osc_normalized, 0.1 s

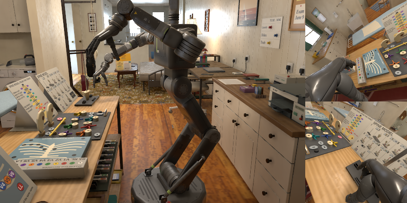R 362 -471 901, -7 21 -97, 98 19 -3, 57, tips 15 -2 124, 14 96 126, 6 43 74, -10 39 65, -22 39 59. L 424 355 1185, 0 1 -100, -100 0 0, 96, tips 15 12 123, 21 -106 124, 4 -106 125, -13 -107 122, -28 -104 102. Base. Camera 557 1439 1297, -29 -92 -27, -95 31 -2

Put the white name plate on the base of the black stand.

[0.017, 0.175, -0.033, -0.055, -0.029, 0.172, -0.19, 0.000, 0.000, 0.000, 0.000, 0.000, 0.000, 0.000, 0.000, 0.000, 0.000, 0.000, 0.000, 0.000, 0.000, 0.000, 0.000, 0.000, 0.000, 0.000, 0.000, 0.000, -1.00, 0.000, 0.000, 0.000, 0.000, 0.000, 0.000, 0.000, 0.000, 0.000, 0.000, 0.000, 0.000, 0.000, 0.000, 0.000, 0.000, 0.000, 0.000]
